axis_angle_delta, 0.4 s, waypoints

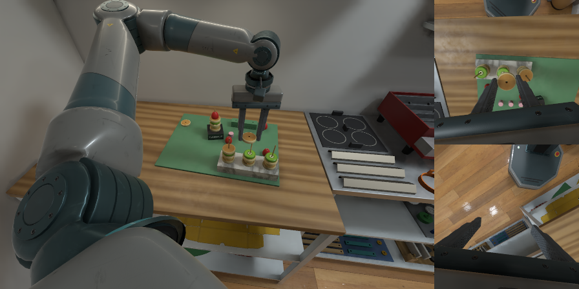R 464 -242 238, 0 0 -100, 0 100 0, 128. L 498 322 176, -1 0 -100, -73 69 1, 47. Base. Head 47 44. Camera 112 60 580, 49 53 -70, 73 -68 0

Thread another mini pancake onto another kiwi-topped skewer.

right position: -0.1 0.0 0.0; rotation: 0.64 -0.77 -0.06 0.1
left position: 0.8 -1.0 0.0; rotation: -0.69 -0.72 -0.06 0.6; gripper: 4.5
base: 0.0 0.0 0.0
head: -0.1 0.0
